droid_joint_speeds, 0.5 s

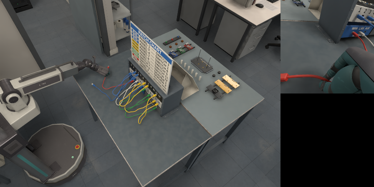R joints 8 79 106 -28 -45 76, 748 -145 36, 32 16 -93, 45 -89 1, 0, tips 16 42 123, 18 51 120, 6 37 85, -8 30 71, -16 30 62. Torso joints 704. Base. Camera 28 -1194 1400, 44 40 -80, 67 -74 0

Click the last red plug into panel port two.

[-0.02, -0.01, 0.033, 0.15, 0.01, -0.34, 1.00, 0.000, 0.000, 0.000, 0.000, 0.000, 0.000, 0.002, 0.000, -0.002, 0.001, -0.001, -0.011, -0.002, 0.001, -0.004, 0.000, 0.000, 0.000, 0.000]
